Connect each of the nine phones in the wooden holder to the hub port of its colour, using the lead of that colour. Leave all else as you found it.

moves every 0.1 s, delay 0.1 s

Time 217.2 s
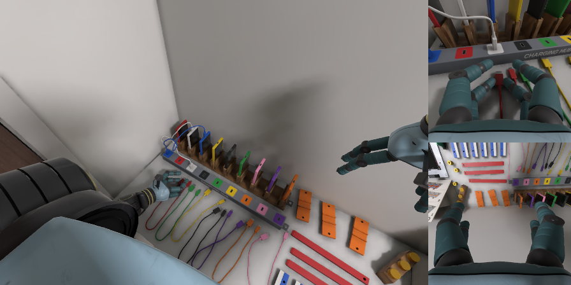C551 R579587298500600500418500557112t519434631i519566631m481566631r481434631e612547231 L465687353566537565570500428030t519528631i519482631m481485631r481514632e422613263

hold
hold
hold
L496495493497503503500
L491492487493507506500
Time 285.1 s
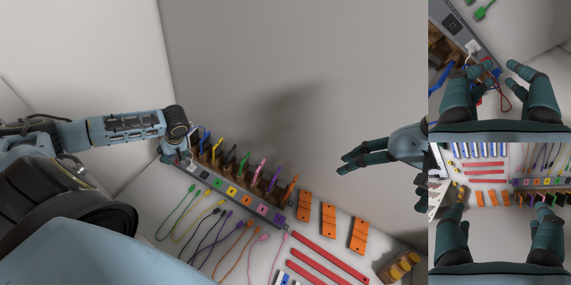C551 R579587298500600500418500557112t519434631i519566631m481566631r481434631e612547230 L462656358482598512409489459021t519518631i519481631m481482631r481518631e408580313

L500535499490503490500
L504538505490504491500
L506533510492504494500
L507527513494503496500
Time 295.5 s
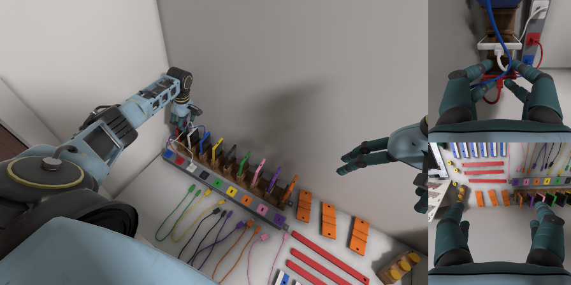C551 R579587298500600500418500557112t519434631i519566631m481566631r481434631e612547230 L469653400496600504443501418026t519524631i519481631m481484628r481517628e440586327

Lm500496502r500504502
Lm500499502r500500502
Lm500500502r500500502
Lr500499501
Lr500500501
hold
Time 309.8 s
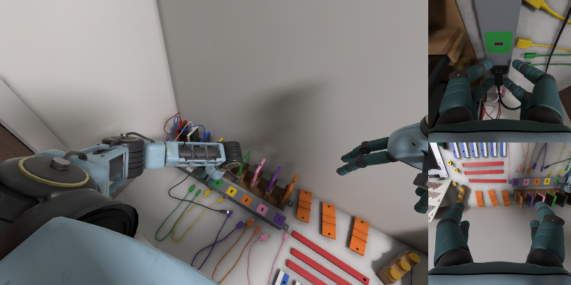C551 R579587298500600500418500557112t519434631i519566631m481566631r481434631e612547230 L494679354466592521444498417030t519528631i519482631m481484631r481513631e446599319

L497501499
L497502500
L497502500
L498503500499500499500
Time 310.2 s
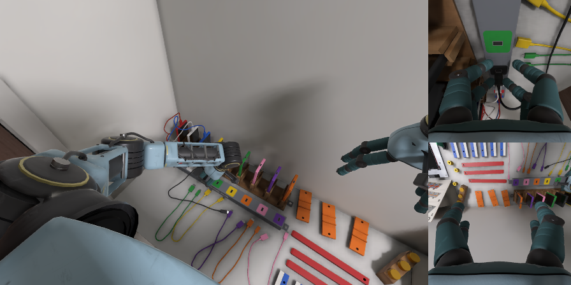C551 R579587298500600500418500557112t519434631i519566631m481566631r481434631e612547230 L493680354466592521444498417030t519528631i519482631m481484631r481513631e445599319

L498503499498500497500
L499504499498500496500
L499504499498500496500
hold
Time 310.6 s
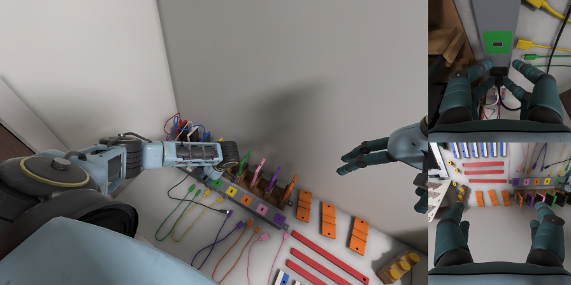C551 R579587298500600500418500557112t519434631i519566631m481566631r481434631e612547231 L493681354470593519444499417030t519528631i519482631m481484631r481513631e444599320

hold
Li500499500
hold
Li500498500
L498503499499500498500
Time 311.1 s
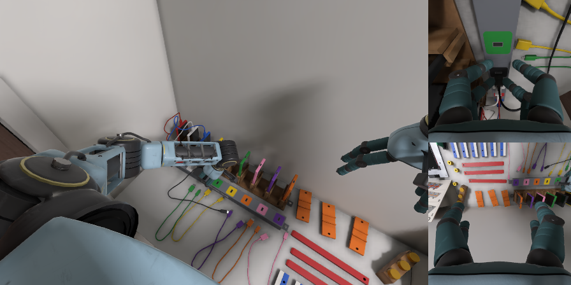C551 R579587298500600500418500557112t519434631i519566631m481566631r481434631e612547231 L493681354470594519444499417030t519528631i519482631m481485631r481513631e444599320

L497505499495500493500i500497501e491496502
L497507500492500487500
L496508501490500484500
L496509501490500485500i500500501
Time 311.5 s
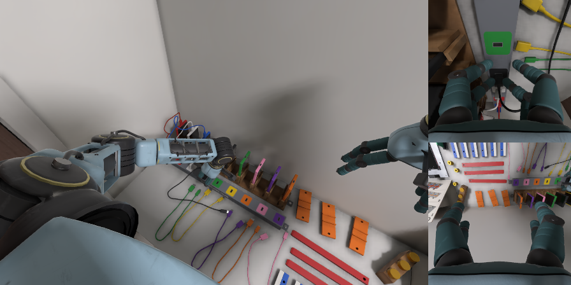C551 R579587298500600500418500557112t519434631i519566631m481566631r481434631e612547231 L493681355482598512444500417030t519528631i519482631m481484631r481512631e439597320

L497508500493500490500
L497506499
L499502499i500499502
L500499498i500498502
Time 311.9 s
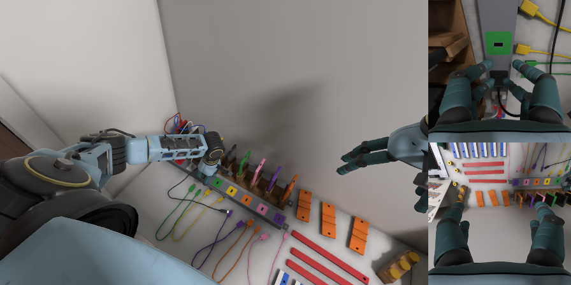C551 R579587298500600500418500557112t519434631i519566631m481566631r481434631e612547231 L493682355491599507444501417029t519528631i519482631m481484630r481512631e436596320

L500498498
hold
Li500499498
Li500498498
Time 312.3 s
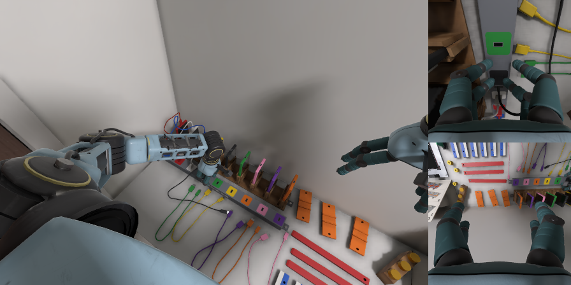C551 R579587298500600500418500557112t519434631i519566631m481566631r481434631e612547230 L493681354491599506444500417031t519528631i519481632m481484631r481513631e435595319

Li500499498
Li500501500m500495500r500507500
Lm500493499r500506499
hold
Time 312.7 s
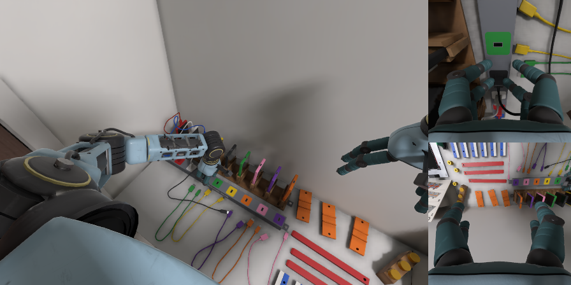C551 R579587298500600500418500557112t519434631i519566631m481566631r481434631e612547230 L493681354491599506444500417031t519528631i519481631m481481631r481516630e435596319

Lm500494499r500505499
Lm500499500r500502500
Lm500501501r500500501
hold
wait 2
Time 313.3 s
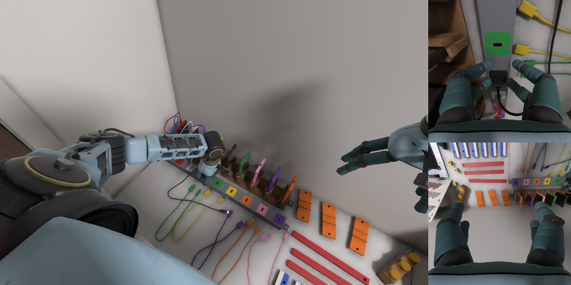C551 R579587298500600500418500557112t519434631i519566631m481566631r481434631e612547230 L493681354491599506444500417030t519528631i519482631m481478631r481519631e435596319

hold
L500489497499500499500t500495500i500499500m500502500r500501500
L501479492498500498500
L502470482495500493500t500495500m500502500
L502468472491499487500t500495500
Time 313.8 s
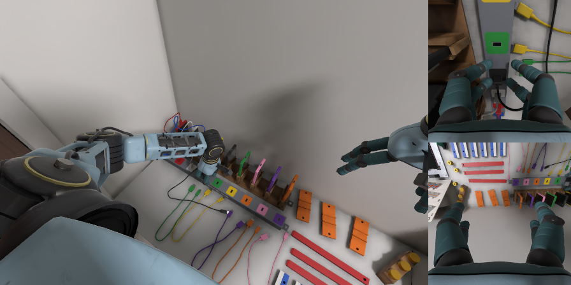C551 R579587298500600500418500557112t519434631i519566631m481566631r481434631e612547230 L494677352493600505444500417026t519524631i519481631m481480631r481519631e431593320

L503474462486497479500t500499500i500501500r500499500
L504482457483495474500t500496499i500508498m500508498r500492498
L505492458481494471500t500498500i500499500m500501500r500500501
L506499462482493470500t500496499i500505498m500506498r500495498
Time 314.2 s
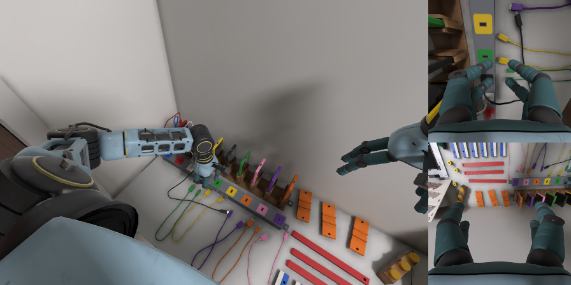C551 R579587298500600500418500557112t519434631i519566631m481566631r481434631e612547230 L496669339518598489447500415020t519520631i519484630m481483630r481516630e418588316

L508505468482491469500t500499501i500496501m500497501r500504501
L508509473484489469500
L508513478485488469500
L507516481487487469500
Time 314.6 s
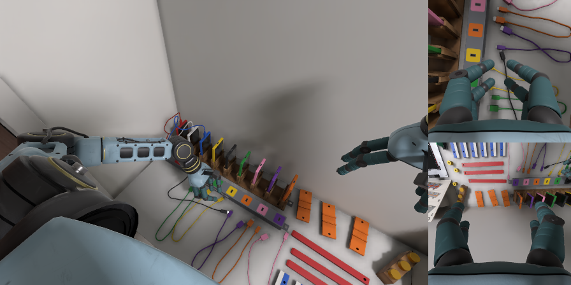C551 R579587298500600500418500557112t519434631i519566631m481566631r481434631e612547230 L499670328553580473456499410020t519519631i519482631m481483631r481518631e411588310

L507521486489485469500
L506524489490484470500
L505524493493484474500
L504522494495486478500
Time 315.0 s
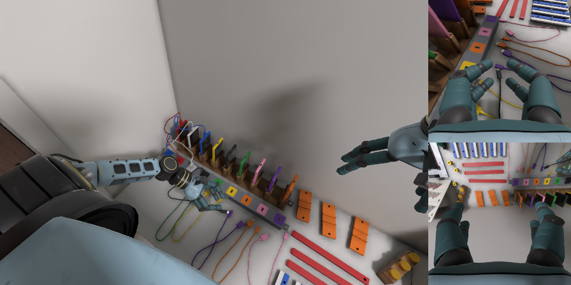C551 R579587298500600500418500557112t519434631i519566631m481566631r481434631e612547230 L503676323582551475471499404021t519519631i519481631m481481631r481519631e414602296

L503518496497489483500
L502513496498492488500
L501507498499495493500
L501503498
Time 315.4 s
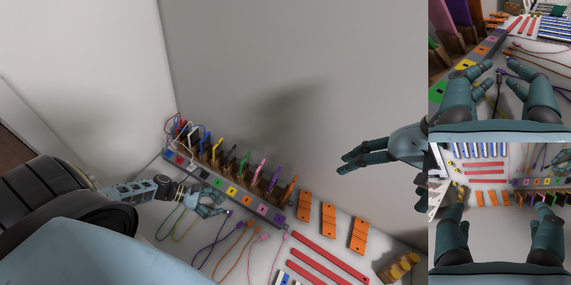C551 R579587298500600500418500557112t519434631i519566631m481566631r481434631e612547231 L504682323593532484484500401021t519519631i519481631m481481631r481519631e420610288

hold
hold
hold
L502500498t500497499i500503499m500503499r500497499
L505501498500498500500t500493498i500509497m500509497r500491497
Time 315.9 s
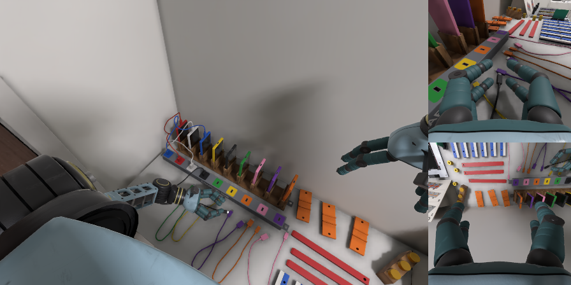C551 R579587298500600500418500557112t519434631i519566631m481566631r481434631e612547231 L504683322594531486485500401021t519518631i519481631m481482631r481519631e421610288

L507504498500497500500t500497499i500504499m500503499r500497499
L508506498500496501500t500495499i500508498m500508498r500492498
L506508498t500502501i500497502m500497502r500502502
L503509498
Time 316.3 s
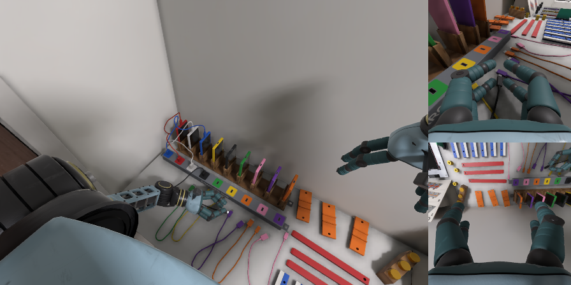C551 R579587298500600500418500557112t519434631i519566631m481566631r481434631e612547231 L507685322594531489489499401009t519513630i519488630m481488629r481512629e423611286

L501508499500499500500r500504502
L500506499
Lt500501500i500499500
hold
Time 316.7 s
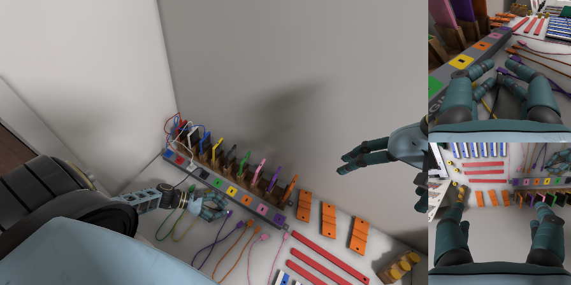C551 R579587298500600500418500557112t519434631i519566631m481566631r481434631e612547231 L507687322594531490489499401016t519516631i519484631m481484631r481516631e425613286

L500500499
hold
Lm500499500r500501500
Lt500495500i500505500m500505500r500495500
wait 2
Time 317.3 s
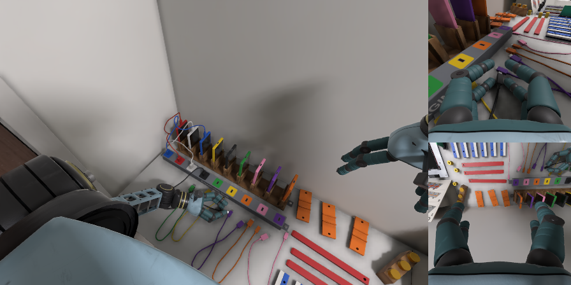C551 R579587298500600500418500557112t519434631i519566631m481566631r481434631e612547231 L507687322594531490490500401010t519513631i519486631m481485632r481514631e425613286

Lt500496498i500508497m500509497r500492497
Lt500492496i500514493m500516492r500484492
Lt500500501i500500501m500504499r500498499
Lt500502502i500496502r500498500
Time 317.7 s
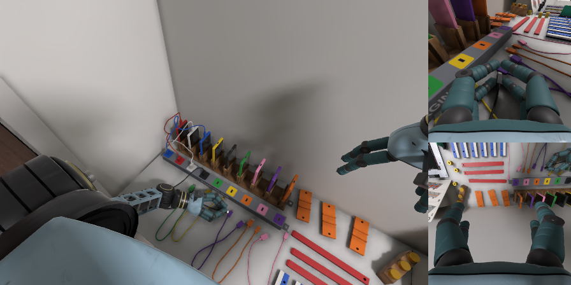C551 R579587298500600500418500557112t519434631i519566631m481566631r481434631e612547231 L507687322594531490490500401000t519508629i519494628m481487631r481512631e425613286

hold
Lm500504500
Lm500504499
Lt500509500i500493500m500509497r500491497
Lt500512500m500513495r500487495
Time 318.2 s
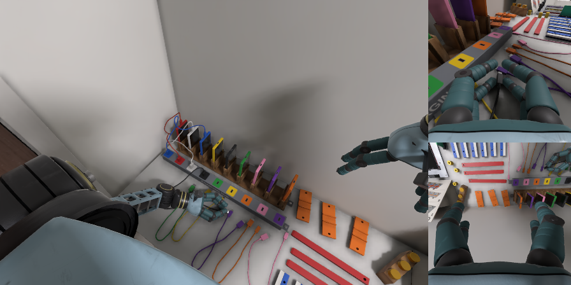C551 R579587298500600500418500557112t519434631i519566631m481566631r481434631e612547231 L507687322594531490490500401008t519512631i519488631m481487632r481513632e425613286

Li500493500
Li500492500m500512495
Lr500489495
hold
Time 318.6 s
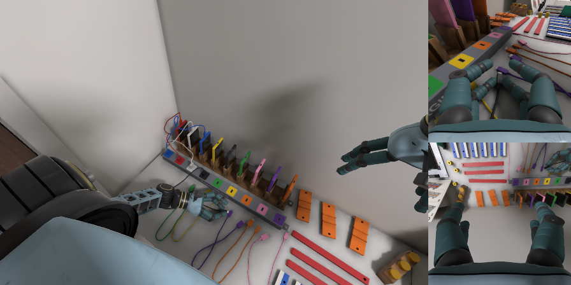C551 R579587298500600500418500557112t519434631i519566631m481566631r481434631e612547231 L507687322594531490490500401027t519523631i519480631m481487632r481512631e425613286

hold
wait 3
L498493499500501502500
L496486499501501505500e479487506
L495480500502502511500e469478512
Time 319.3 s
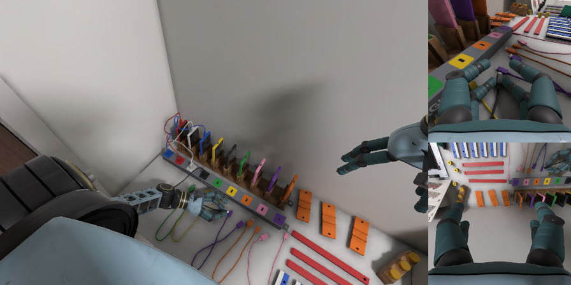C551 R579587298500600500418500557112t519434631i519566631m481566631r481434631e612547231 L507686322594533489489499401029t519523631i519478631m481488632r481512631e422611287

L496477499503503516500
L498478499503504517500
L499481499503503516500
L500486499502502513500
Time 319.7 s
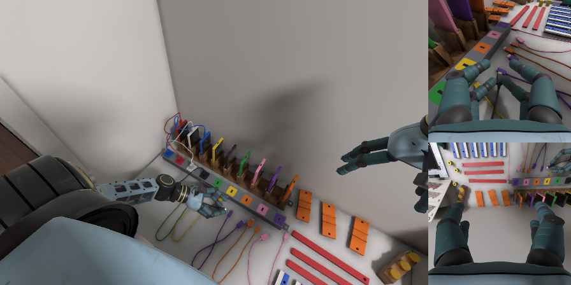C551 R579587298500600500418500557112t519434631i519566631m481566631r481434631e612547231 L506679322586550488486500401029t519523631i519478631m481488632r481512631e412600295

L500490499502502509500
L500494499501501505500
hold
hold
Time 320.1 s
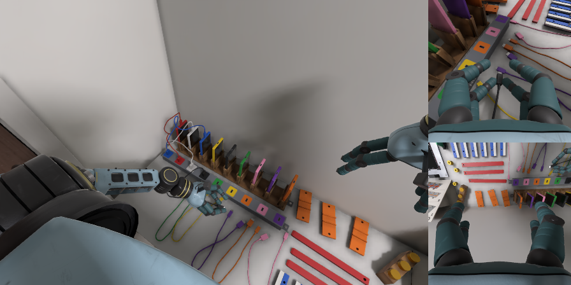C551 R579587298500600500418500557112t519434631i519566631m481566631r481434631e612547230 L505676322580559487484501401029t519523631i519478631m481488632r481512631e409595300

hold
hold
hold
L500498499500501501500
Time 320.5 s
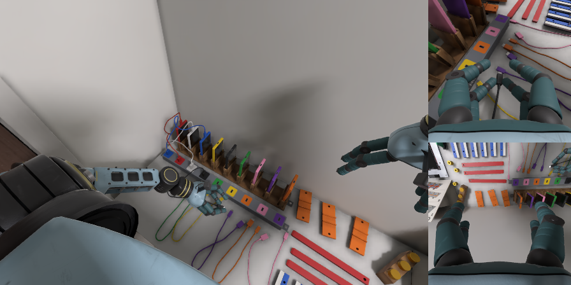C551 R579587298500600500418500557112t519434631i519566631m481566631r481434631e612547231 L505676322580559487484501401029t519523631i519478631m481488632r481512631e410595300

L501492500501501505500
L502485502502502511500
L502476503504504518500
L502468505505505524500
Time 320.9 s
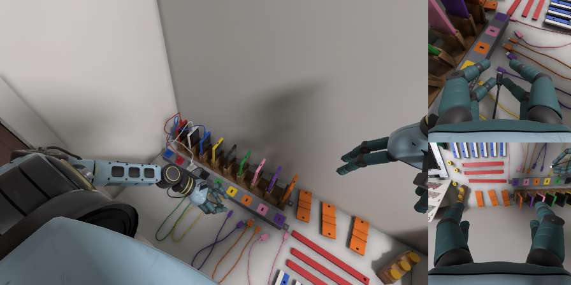C551 R579587298500600500418500557112t519434631i519566631m481566631r481434631e612547231 L506672323572568486481501402029t519523631i519478631m481488632r481512631e410588308

L503463509507504529500
L504460514509504532500
L506459519511503534500
L508458524511504534500
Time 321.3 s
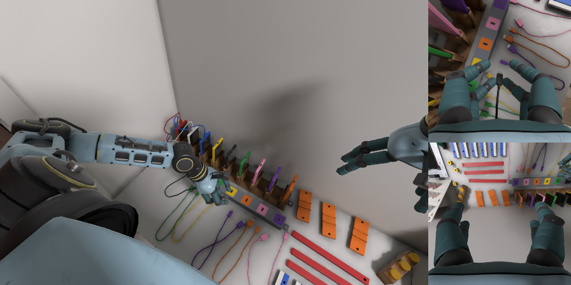C551 R579587298500600500418500557112t519434631i519566631m481566631r481434631e612547230 L507659327542590491474502403029t519523631i519478631m481488632r481512631e414582317

L512458530512504534500
L515458536512504533500e563509529
L518462543512504532500
L521468549511504531500
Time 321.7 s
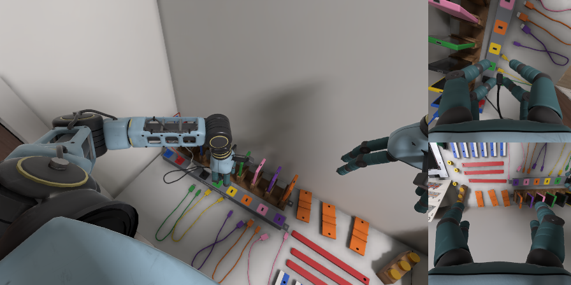C551 R579587298500600500418500557112t519434631i519566631m481566631r481434631e612547230 L510646340504600504469505405029t519523631i519478631m481488632r481512631e433585326

L523479553509504526500
L525490553508503521500
L522504545506502515500
L517514535505502511500
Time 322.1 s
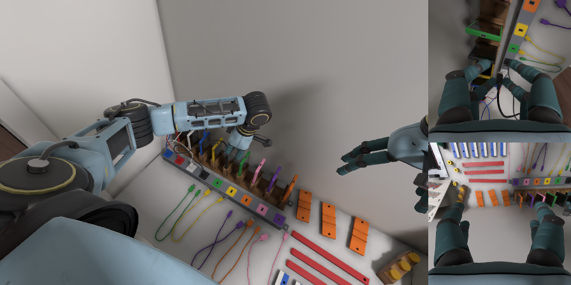C551 R579587298500600500418500557112t519434631i519566631m481566631r481434631e612547230 L518642359477596514464505407029t519523631i519478631m481488632r481512631e456583330

L511519522
L507519511502501503500
L504513503
hold
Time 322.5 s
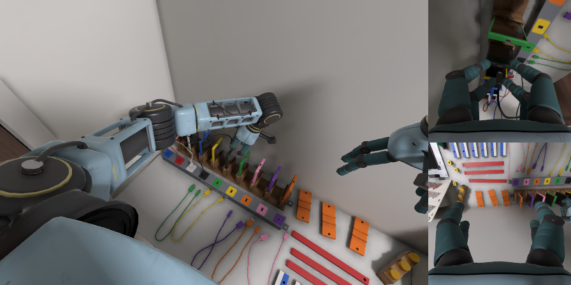C551 R579587298500600500418500557112t519434631i519566631m481566631r481434631e612547230 L521648366471594517463506407029t519523631i519478631m481488632r481512631e466584329

hold
hold
L499500499
hold
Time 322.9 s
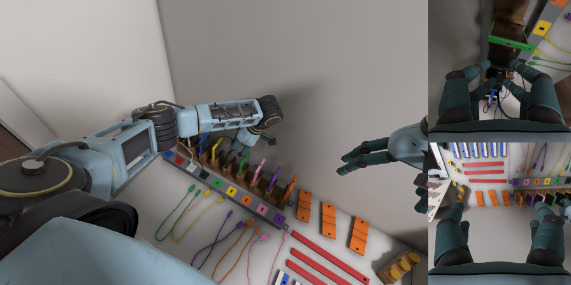C551 R579587298500600500418500557112t519434631i519566631m481566631r481434631e612547230 L521648366471594517463506407029t519523631i519478631m481488632r481512631e466584329

hold
hold
L500501498499500501500
L501503497499499502500
L501504498
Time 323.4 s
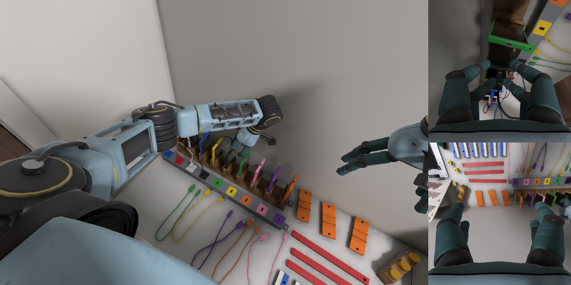C551 R579587298500600500418500557112t519434631i519566631m481566631r481434631e612547230 L521649366471594517463505407029t519523631i519478631m481488632r481512631e467584328

L500504499
L498502500
hold
hold
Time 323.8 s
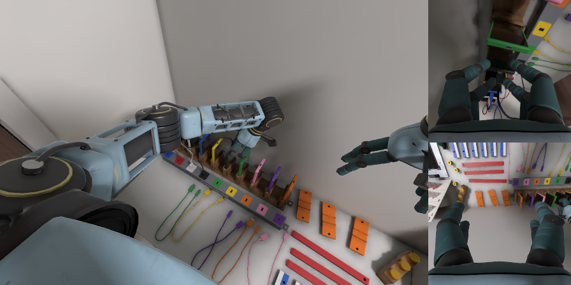C551 R579587298500600500418500557112t519434631i519566631m481566631r481434631e612547230 L521650366470594516464504407029t519523631i519478631m481488632r481512631e468584328

hold
hold
L499501499
L498502500
L497502500
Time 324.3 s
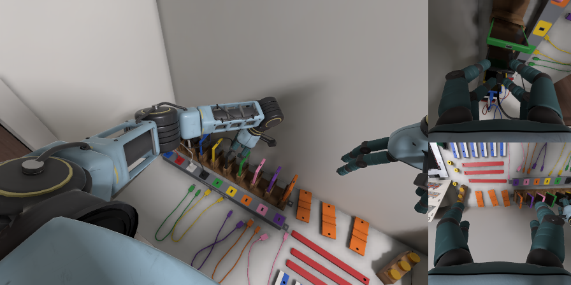C551 R579587298500600500418500557112t519434631i519566631m481566631r481434631e612547230 L521650366470594516464504407029t519523631i519478631m481488632r481512631e468585328

L497502500
L498502499
L498503499499500500500
L499503499
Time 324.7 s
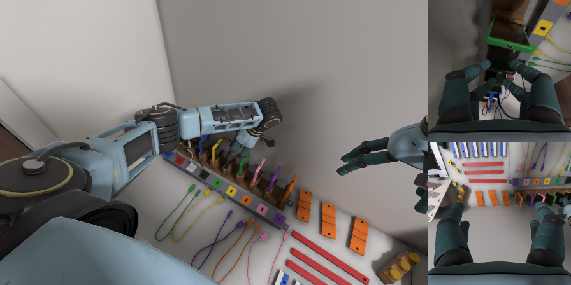C551 R579587298500600500418500557112t519434631i519566631m481566631r481434631e612547230 L521651366470594516464504407029t519523631i519478631m481488631r481512631e468585328

L499503499499500501500
hold
L499502499499500500500
hold
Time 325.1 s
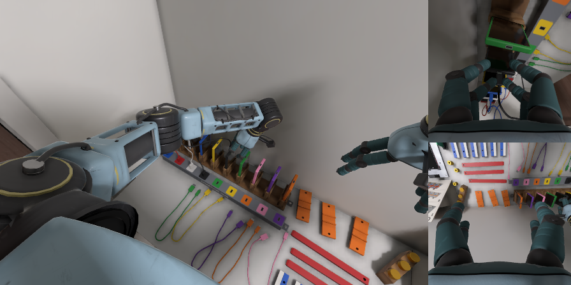C551 R579587298500600500418500557112t519434631i519566631m481566631r481434631e612547230 L520652366468594515464503407029t519523631i519478631m481488631r481512631e468585328

hold
hold
hold
hold
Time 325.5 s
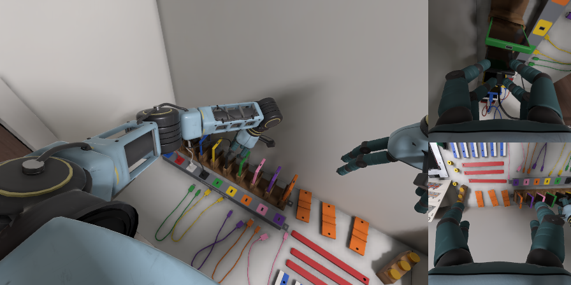C551 R579587298500600500418500557112t519434631i519566631m481566631r481434631e612547230 L521652366469594515464503407029t519523631i519478631m481488631r481512631e468585328

L499502499
L498505500499500500500
L498508500
L498510499498500501500
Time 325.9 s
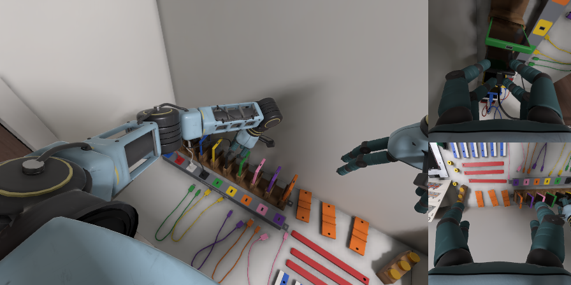C551 R579587298500600500418500557112t519434631i519566631m481566631r481434631e612547231 L520653367468594514464502407029t519523631i519478631m481488631r481512631e469585328

L498511499
L497508500498500500500
L497506500
L498501499
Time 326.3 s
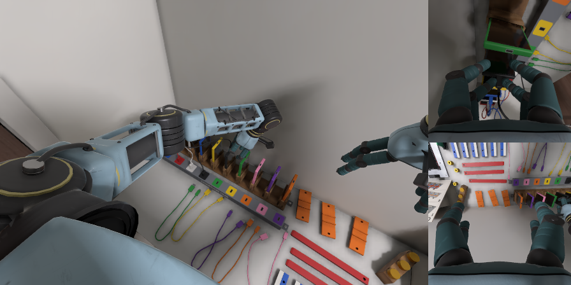C551 R579587298500600500418500557112t519434631i519566631m481566631r481434631e612547231 L520654367467594513464500407029t519523631i519478631m481488631r481511630e470585328

L499498499
L499498499
hold
hold
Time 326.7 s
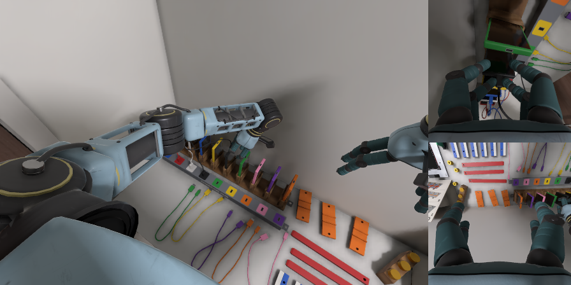C551 R579587298500600500418500557112t519434631i519566631m481566631r481434631e612547230 L520654366468594512464500407029t519523631i519478631m481488631r481512631e470585327

hold
L498499499m500508497r500494498
Lm500494499r500506499
Lm500495499
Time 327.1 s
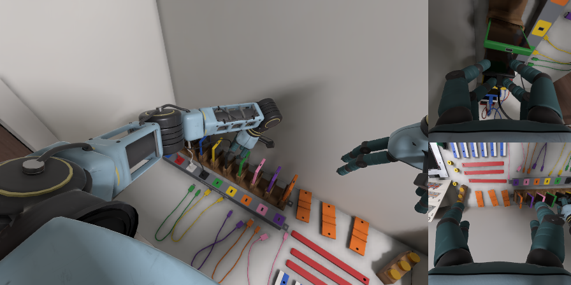C551 R579587298500600500418500557112t519434631i519566631m481566631r481434631e612547230 L520653366468594512464500407029t519523631i519478631m481487631r481513631e470585327

Lm500495499
Lm500493500r500506500
Lm500496501r500504501
Lm500498501r500502501
